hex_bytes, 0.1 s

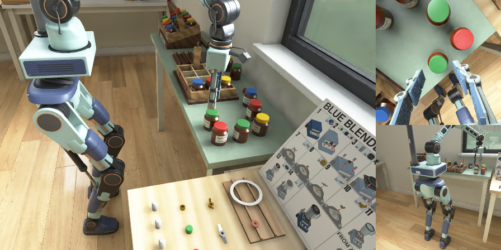R 109 468 775, 0 100 0, -27 0 -96, 60. Base. Camera 1395, 3 60 80, 100 -4 0

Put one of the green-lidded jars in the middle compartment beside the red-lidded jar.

8007F684E80080080090E800800800
